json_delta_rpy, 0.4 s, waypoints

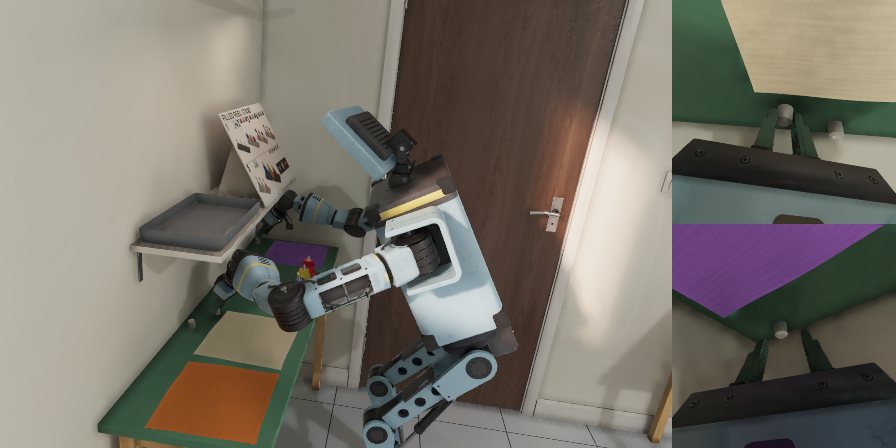R 672 -535 55, 52 -16 -84, 29 96 0, 47. L 644 93 30, 46 -13 -88, 26 96 -1, 21. Base. Camera 162 1384 804, 10 -94 -33, -99 -13 9

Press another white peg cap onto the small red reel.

{"right": {"position": {"x": -0.3, "y": -0.1, "z": 0.0}, "rotation": {"roll": -0.1, "pitch": -0.1, "yaw": 0.0}}, "left": {"position": {"x": -44.2, "y": -18.4, "z": 30.8}, "rotation": {"roll": 0.0, "pitch": -0.1, "yaw": -3.3}, "grip": 0.01}, "base": {"forward": 0.2, "left": -0.2, "turn_left": 0.0}}
